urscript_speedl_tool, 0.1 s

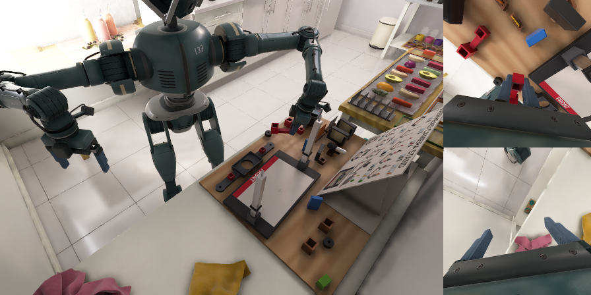R -385 527 447, 0 100 -1, 99 0 -12, 110. L 294 666 758, -14 98 11, -21 8 -97, 21. Base. Camera 1544, 0 71 70, 100 0 0

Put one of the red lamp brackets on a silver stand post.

speedl(in_tool([0.000, 0.000, 0.000, 0.00, 0.00, 0.00]), a=5) # right
rq_move(0) # right
speedl(in_tool([-0.176, 0.106, -0.136, -0.21, 0.16, -1.64]), a=5) # left
rq_move(228) # left
set_base([0.000, 0.000, 0.00])
